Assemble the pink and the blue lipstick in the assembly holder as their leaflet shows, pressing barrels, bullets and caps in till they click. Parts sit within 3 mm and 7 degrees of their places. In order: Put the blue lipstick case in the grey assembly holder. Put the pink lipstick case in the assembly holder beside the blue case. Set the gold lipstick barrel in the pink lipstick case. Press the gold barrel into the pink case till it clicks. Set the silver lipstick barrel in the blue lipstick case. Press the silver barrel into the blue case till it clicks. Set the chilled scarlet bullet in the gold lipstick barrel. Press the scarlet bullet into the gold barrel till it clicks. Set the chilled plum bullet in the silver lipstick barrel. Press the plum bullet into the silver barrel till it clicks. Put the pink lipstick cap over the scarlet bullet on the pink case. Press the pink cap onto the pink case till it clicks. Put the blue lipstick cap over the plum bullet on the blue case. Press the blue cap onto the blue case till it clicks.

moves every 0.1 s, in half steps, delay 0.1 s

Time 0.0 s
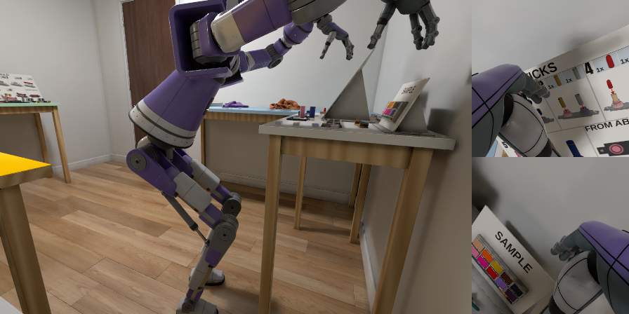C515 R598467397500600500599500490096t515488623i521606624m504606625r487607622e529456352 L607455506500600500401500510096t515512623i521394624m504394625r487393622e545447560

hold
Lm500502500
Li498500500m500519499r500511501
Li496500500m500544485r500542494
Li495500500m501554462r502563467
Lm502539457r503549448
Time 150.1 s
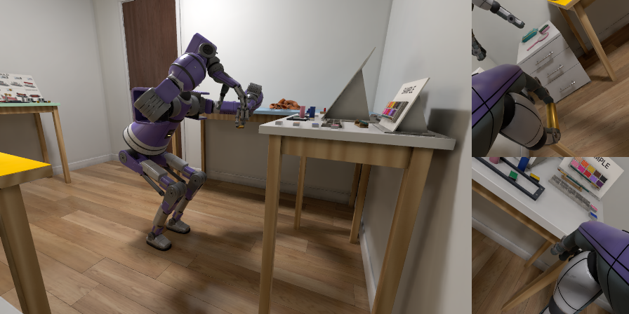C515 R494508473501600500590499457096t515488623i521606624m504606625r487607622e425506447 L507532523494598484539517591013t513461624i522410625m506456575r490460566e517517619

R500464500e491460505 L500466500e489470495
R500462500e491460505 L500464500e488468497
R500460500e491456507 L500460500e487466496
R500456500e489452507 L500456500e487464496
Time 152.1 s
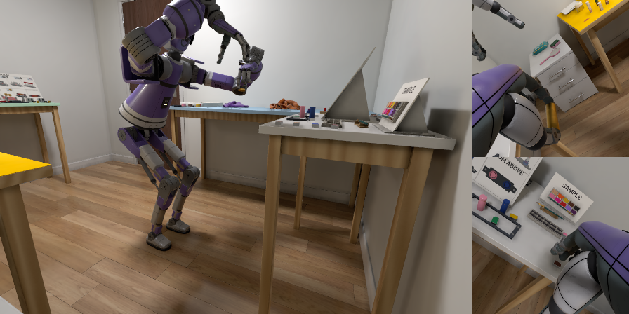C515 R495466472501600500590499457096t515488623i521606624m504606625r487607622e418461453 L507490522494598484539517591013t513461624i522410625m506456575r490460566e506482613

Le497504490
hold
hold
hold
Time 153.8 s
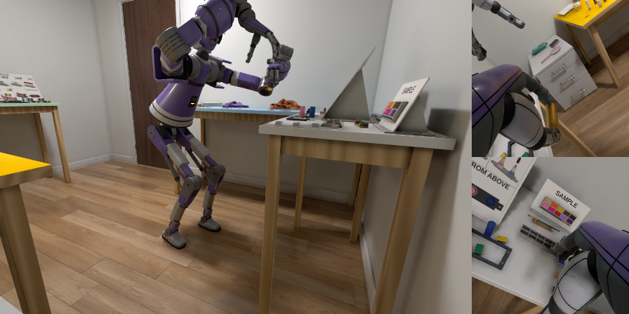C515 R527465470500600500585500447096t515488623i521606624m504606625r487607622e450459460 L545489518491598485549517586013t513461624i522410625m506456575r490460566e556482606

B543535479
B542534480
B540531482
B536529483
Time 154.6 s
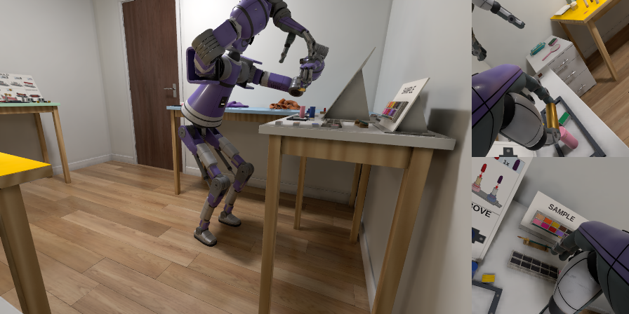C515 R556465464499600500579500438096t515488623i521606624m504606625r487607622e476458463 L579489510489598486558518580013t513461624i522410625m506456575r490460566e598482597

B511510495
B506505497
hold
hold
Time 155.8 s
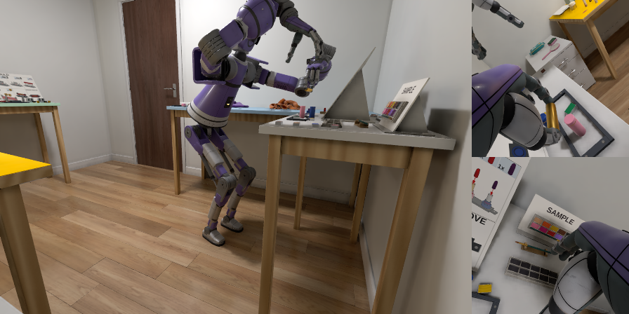C515 R559465463500600500578500437096t515488623i521606624m504606625r487607622e479458463 L584489511490598486558517579013t513461624i522410625m506456575r490460566e602483597

L532514563502494500500
L537516574502494500500
L543520585502494498500
L545520591502494498500
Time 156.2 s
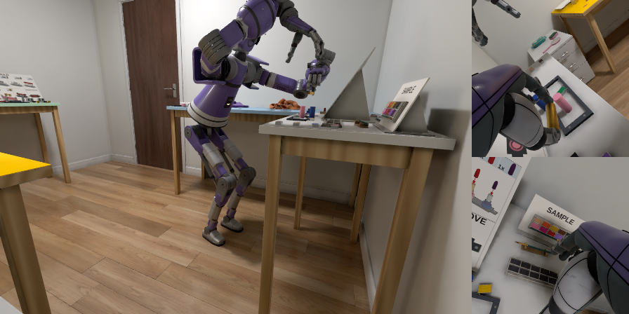C515 R559465463500600500578500437096t515488623i521606624m504606625r487607622e479458463 L593493528491599486555516582013t513461624i522410625m506456575r490460566e603486616

L547522591504494500500
L547532591504494500500e487494590
L542542583502494500500
L532554565
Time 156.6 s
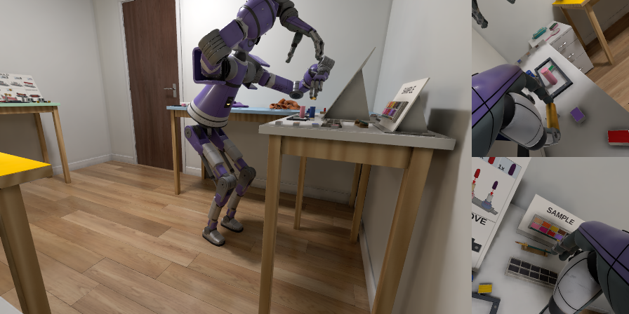C515 R559465463500600500578500437096t515488623i521606624m504606625r487607622e479458463 L602499546493599488551514585013t513461624i522410625m506456575r490460566e602486631

L521564542
L511566521502500500500
L505558509
L502544504
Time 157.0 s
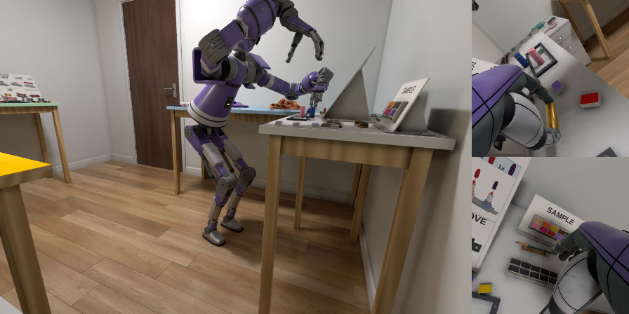C515 R559465463500600500578500437096t515488623i521606624m504606625r487607622e479458463 L607514554492599488550514585013t513461624i522410625m506456575r490460566e597490643

L500530500
L500516498
hold
L500502500t501500500i499504500
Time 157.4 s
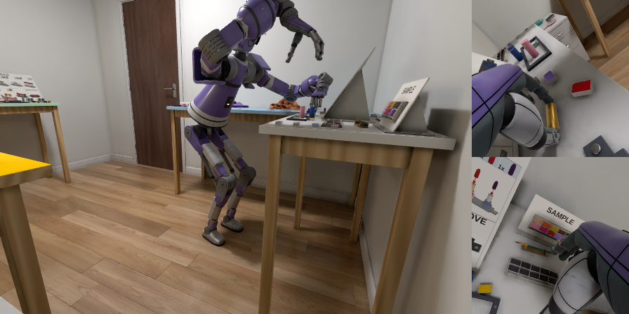C515 R559465463500600500578500437096t515488623i521606624m504606625r487607622e479458463 L607518554493599488550514585013t513461624i522409625m506456575r490460566e596491643

Lt500499499i498506500
Lt500500499i499499500
Lt501499499i500504501
Lt501497498
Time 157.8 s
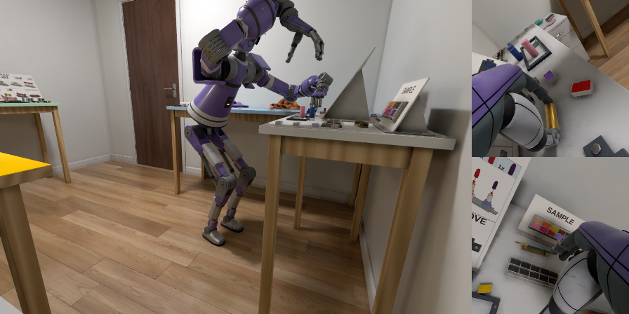C515 R559465463500600500578500437096t515488623i521606624m504606625r487607622e479458463 L607518554493599488550514585013t513461623i520409625m506456575r490460566e596491643

Lt502495498i502504501
Lt502492498i501504501
Lt503490498i501504501
Lt503490498
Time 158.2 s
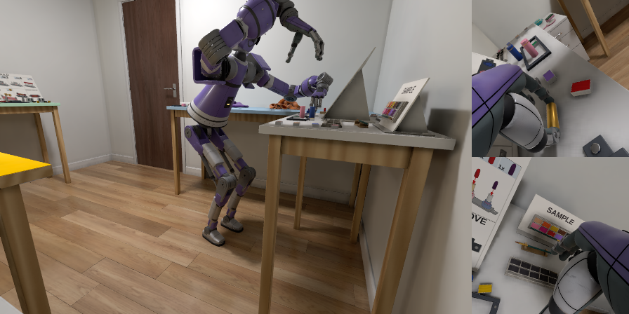C515 R559465463500600500578500437096t515488623i521606624m504606625r487607622e479458463 L607518554493599488550514585011t515459623i523408626m506456575r490460566e596491643

Li498504501
Lt502493498i497504501
Lt501496499i496504501
Lt499499500i496504501
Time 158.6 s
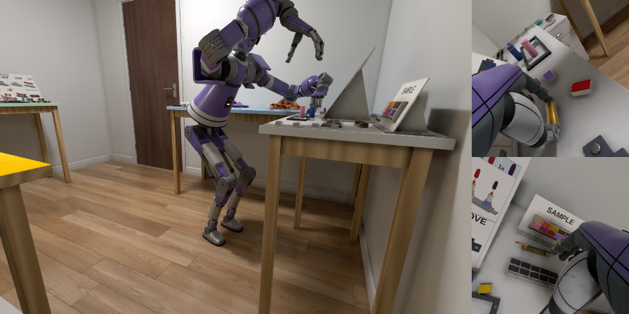C515 R559465463500600500578500437096t515488623i521606624m504606625r487607622e479458463 L607518554493599488550514585010t516456623i521405626m506456575r490460566e596491643

hold
hold
hold
hold
L502498502
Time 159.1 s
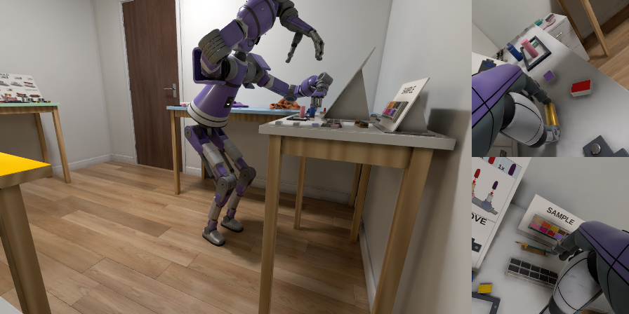C515 R559465463500600500578500437096t515488623i521606624m504606625r487607622e479458463 L607518554493599488550514585011t515458623i518406627m506456575r490460566e596491643

hold
L502500504t499505501i505494499
L503500506t499506500i505491498
L505498505t498508501i505491498
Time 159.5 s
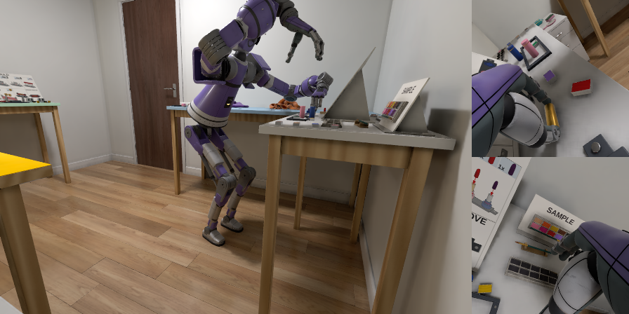C515 R559465463500600500578500437096t515488623i521606624m504606625r487607622e479458463 L607518555493599488550514585013t515459624i519405627m506456575r490460566e596491644

L504498503t499503500i501497500
L502494502t500499500
L500490502t501497500i499500500
L500482502i499498499
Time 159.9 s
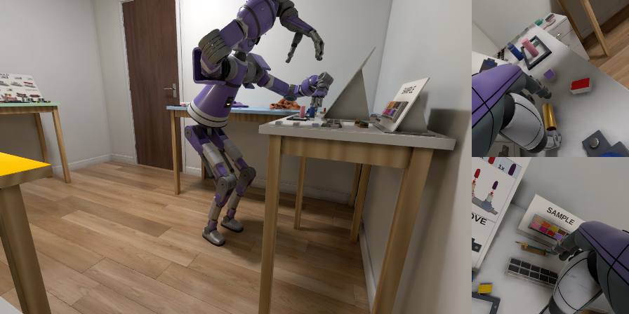C515 R559465463500600500578500437096t515488623i521606624m504606625r487607622e479458463 L608517556493599488550514585022t513464624i523398626m506456575r490460566e596490644

L500478500t500498500
L500474500i499498499
L500476500
L500484500i500496499
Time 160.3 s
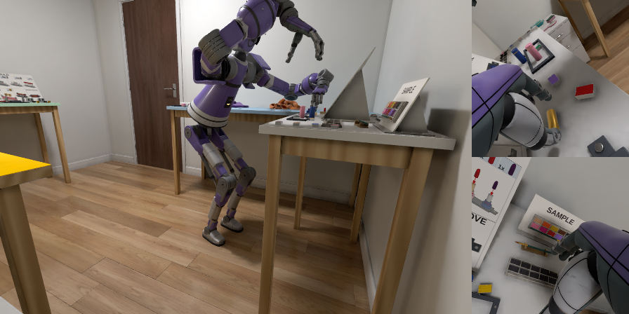C515 R559465463500600500578500437096t515488623i521606624m504606625r487607622e479458463 L608513556493599488550514585018t514461624i521400626m506456575r490460566e597489644

hold
hold
hold
Lt500516501i495513501
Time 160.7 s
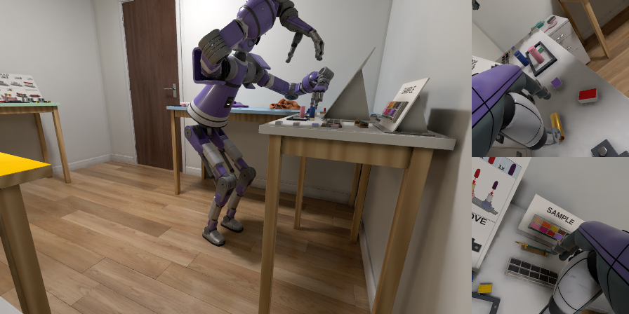C515 R559465463500600500578500437096t515488623i521606624m504606625r487607622e479458463 L608511556493599488550514585020t514461624i521397625m506456575r490460566e597488643

Lt501533501i494512501
Lt501536500i495504499
Lt501529499i498492499
Lt501521498i500490499
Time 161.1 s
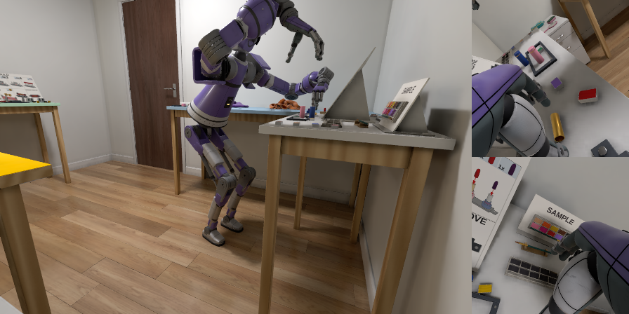C515 R559465463500600500578500437096t515488623i521606624m504606625r487607622e479458463 L608511556493599488550514585043t514490626i515408626m506456575r490460566e597488643

Lt501513498i501493499
Lt500507498i500495498
Lt500503499i500497499
hold
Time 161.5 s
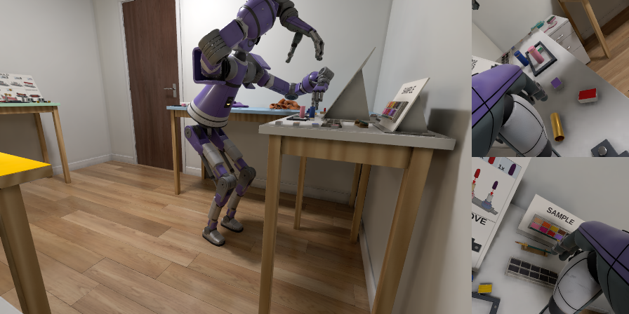C515 R559465463500600500578500437096t515488623i521606624m504606625r487607622e479458463 L608511556493599488550514585069t515511623i515397625m506456575r490460566e597488643

hold
hold
hold
hold
L500498500499486506500t500492502i500503501
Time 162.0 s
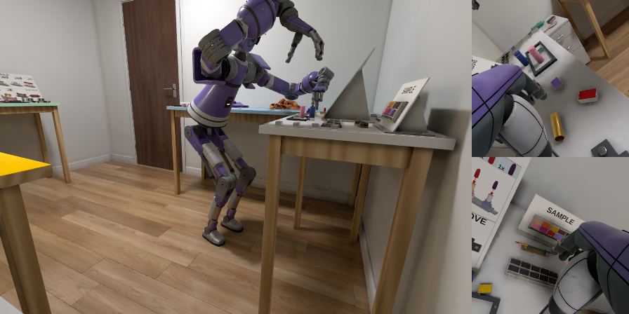C515 R559465463500600500578500437096t515488623i521606624m504606625r487607622e479458463 L608511556493599488550514585072t515512623i515395624m506456575r490460566e597488643

L502496500500472514500t500486502i500508502
L502496500500468518500t500484501i500511501
L502496500498466518500t500489500i500513500
L502498500498466518500t500490500i500511500
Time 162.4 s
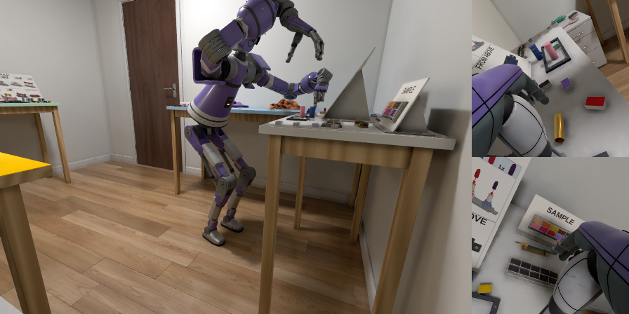C515 R559465463500600500578500437096t515488623i521606624m504606625r487607622e479458463 L608510556484598485528519594048t515496625i515408625m506456575r490460566e595488648

L504496500500466518500t500488500i500512500e491484527
L504496498500466516500t500488500i500512500
L502498498500468516500i500511500
L502500498498466518500t500498500i500503500m500500499r500500499
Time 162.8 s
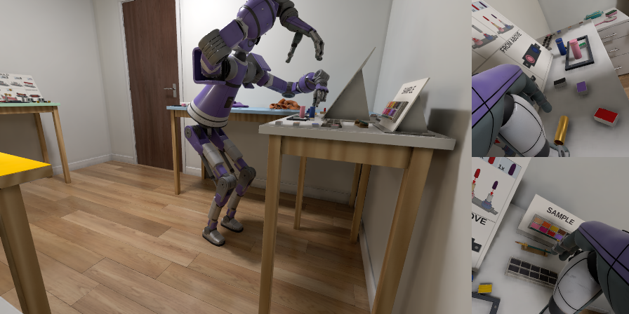C515 R559465463500600500578500437096t515488623i521606624m504606625r487607622e479459463 L608509555476595480500521598028t515483625i515423625m506456575r490460566e593485654

L504500498498466518500t500502500i500501500m501500500
L502500498500468516500t500502500i500501500
L502500498500468516500t500496499i500506499m500500499
L502500498498468518500t500498500i500502500m499500500r500500501
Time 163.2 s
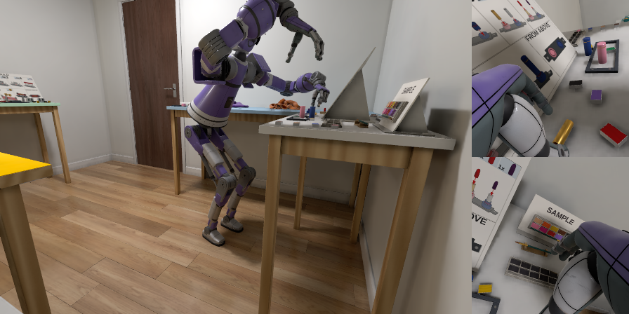C515 R559465463500600500578500437096t515488623i521606624m504606625r487607622e479458463 L608509554469591473473519594027t515483625i515426625m507456574r490460565e591482658

L502500500498466518500t500496500i500503500r499500500
L502502500500466518500t500499500i500498500
L502502498500466516500
L501500496498466516500t500501500r501500500
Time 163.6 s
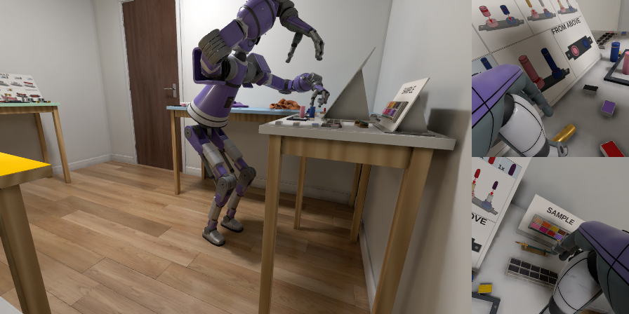C515 R559465463500600500578500437096t515488623i521606624m504606625r487607622e479458463 L609509554465587464448514584024t515480624i516426625m506457574r489460566e589479662

L502500498498468518500
L502502498500468518500
L500502498500466518500
L500502498500466518500
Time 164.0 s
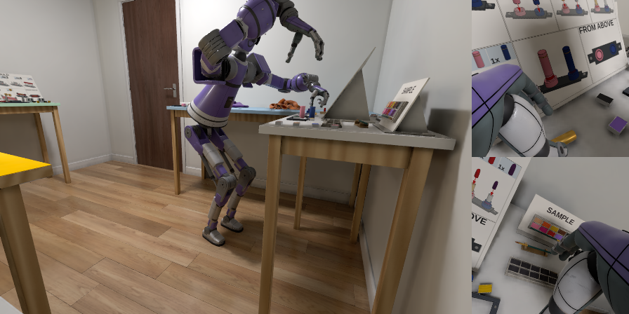C515 R559465463500600500578500437096t515488623i521606624m504606625r487607622e479458463 L609509553464582455427506568025t515481624i516425625m506457574r490460566e588477664

L500502498500470516500
L502502500499480510500
L502500500
hold
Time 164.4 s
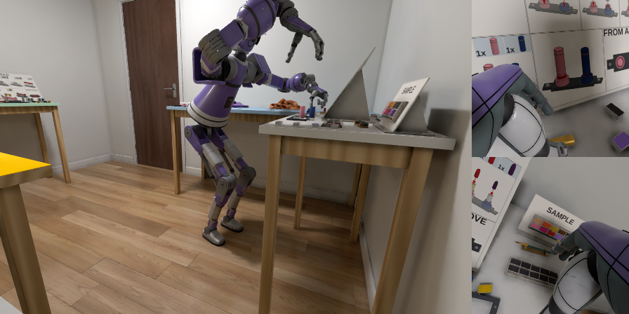C515 R559465463500600500578500437096t515488623i521606624m504606625r487607622e479458463 L609509552465579449417500556025t515481624i516425625m506457574r490460566e588477664

hold
L498524500t500497500i500502500
L498546500t500495500i500504500
L498546500t500495500
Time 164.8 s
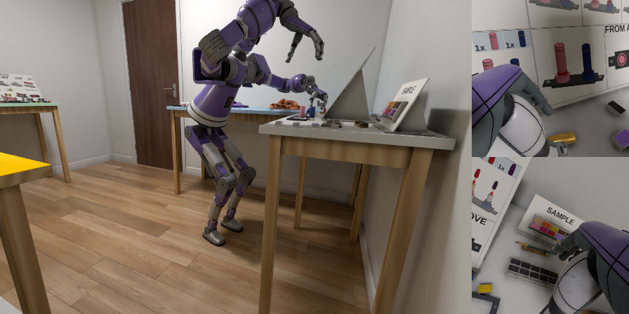C515 R559465463500600500578500437096t515488623i521606624m504606625r487607622e479458463 L609513552465579449418500557023t515479624i516426625m506457574r490460566e588477664

L500534500t499495500i499504500
L500520500t499496500i499504500
L500506500502500500500t500496500i500504500
Lt499496500i500504500
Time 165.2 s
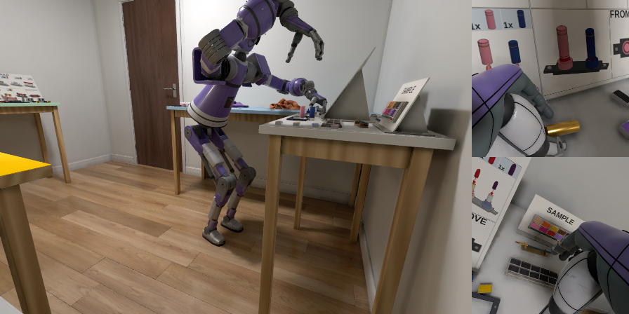C515 R559465463500600500578500437096t515488623i521606624m504606625r487607622e479458463 L609518552465579449418500557016t516474625i515430625m506457574r490460566e587480664

Lt499495500i500504500
Lt499495500i500504500
Lt499495500i500505500
Lt499495500i500505500
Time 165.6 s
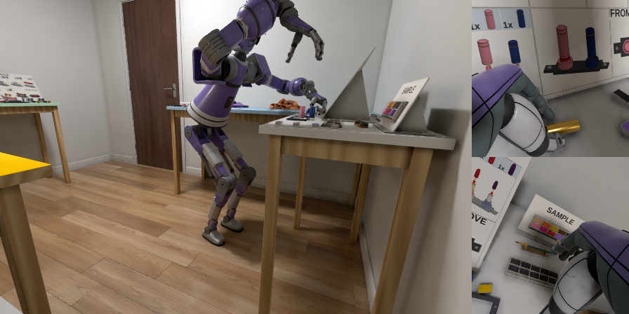C515 R559465463500600500578500437096t515488623i521606624m504606625r487607622e479459463 L609518552465579449417500556008t517469625i516435626m506457574r490460566e587480664

Lt498494500i500505500
Lt498494500i500506500
L498502500500502498500t498494499i500506500
L498498500501510488500t499493497i501506498
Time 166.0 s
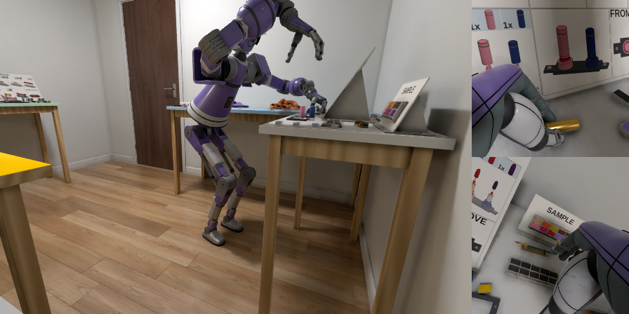C515 R559465463500600500578500437096t515488623i521606624m504606625r487607622e479459463 L609518552465579449418500557003t517466626i516438626m506457574r490460566e587480664

L498494500501520476500t500486495i502513495m501500497r500500498
L498490498501524472500t501479491i504521491r500500497
L498488498500524470500t500484494i502515494m500500497
L498490498500524470500t500490497i501509497m500500497r500500497
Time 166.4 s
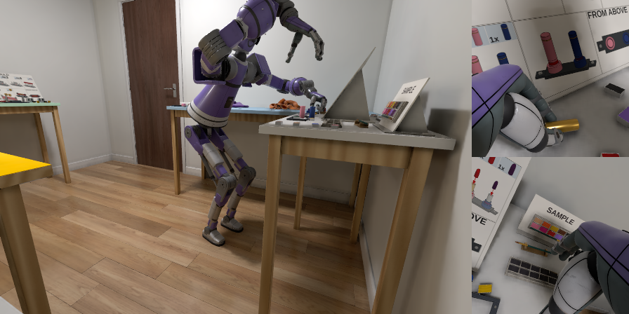C515 R559465463500600500578500437096t515488623i521606624m504606625r487607622e479459463 L609517552472584454428513568001t516464624i517440626m507456572r491460563e587479664

L498490498498526470500t501490497m500500497r500500497
L498490500499524472500m500500497
L498490500501524472500m500500497r499500497
L496490499501526472500
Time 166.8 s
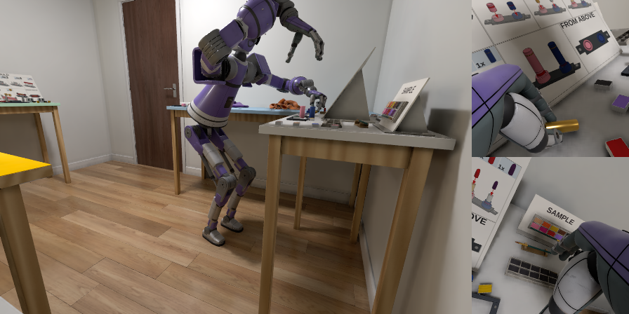C515 R559465463500600500578500437096t515488623i521606624m504606625r487607622e479458463 L609515552484589458446528579002t515465625i516439625m506456568r490460560e587477665

L496490499501524472500m500500497r500499497
L498490500500524470500
L496492500500524470500t502490497m500500497
L496492500501524472500m500499498r500499499
